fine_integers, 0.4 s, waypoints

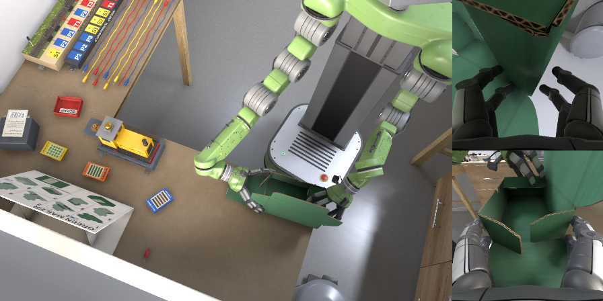R 568 -59 849, -21 94 -28, 98 22 0, 126, tips 18 -77 145, 18 76 145, -18 77 145, -18 -77 145. L 551 145 876, 69 -21 -69, -22 85 -47, 80, tips 18 48 147, 18 -48 146, -18 -30 147, -18 30 147. Base. Camera 1019 27 2281, -33 -19 -92, -55 84 2
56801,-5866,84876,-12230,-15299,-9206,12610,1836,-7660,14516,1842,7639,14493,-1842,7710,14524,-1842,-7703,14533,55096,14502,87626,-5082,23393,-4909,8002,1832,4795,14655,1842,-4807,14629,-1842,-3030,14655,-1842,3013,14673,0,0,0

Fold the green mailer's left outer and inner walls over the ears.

56801,-5823,84851,-12334,-15237,-9287,12264,1924,-7459,14531,1842,6840,14783,-1842,7699,14532,-1842,-7676,14546,54856,14533,86654,-4148,23185,-1576,7948,1833,4817,14655,1842,-4743,14682,-1842,-2230,14652,-1842,2213,14670,-11,7,1
